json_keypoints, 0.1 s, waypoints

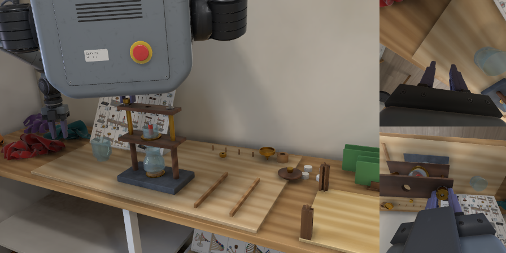R 366 78 308, 0 0 -100, 26 97 0, 27. L 500 400 143, -1 0 -100, 2 -100 0, 35. Base. Camera -848 -170 611, 94 3 -33, 1 -100 -7
{"right": {"points": [366.2, 77.9, 428.3, 360.3, 55.0, 308.3, 372.4, 100.6, 308.3]}, "left": {"points": [500.8, 399.5, 262.8, 500.6, 372.2, 142.7, 499.8, 427.6, 142.9]}, "base": [0.0, 0.0, 0.000]}

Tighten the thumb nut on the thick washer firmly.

{"right": {"points": [362.8, 73.3, 428.3, 345.1, 62.6, 308.3, 380.5, 83.6, 308.2]}, "left": {"points": [499.1, 399.4, 263.1, 500.2, 371.9, 143.0, 499.3, 427.3, 143.1]}, "base": [0.2, -0.6, 0.000]}
